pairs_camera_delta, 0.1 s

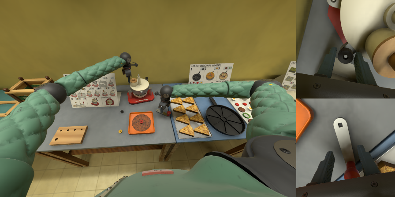R 126 92 830, 0 67 74, 52 -64 57, 45. L -175 -170 917, 0 67 74, 27 71 -65, 34. Base. Head -14 47. Camera 738, 0 -67 -74

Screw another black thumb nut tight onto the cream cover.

R: position x=+0 y=+0 z=+0 | L: position x=+0 y=+1 z=+1 rotation rx=+0.2 ry=-2.9 rz=-3.0 grip=-34 | base forward=+0 left=+0 turn_left=+0.0
